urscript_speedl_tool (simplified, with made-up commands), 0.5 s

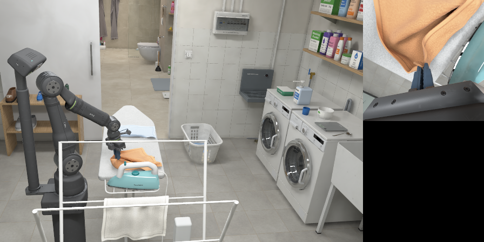R -299 971 1682, 10 98 14, 81 0 -59, 4. Camera 1928, 3 39 92, 100 -7 0

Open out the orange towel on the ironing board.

speedl(in_tool([-0.016, 0.000, 0.028, 0.00, 0.00, 0.00]), a=5)
rq_move(255)
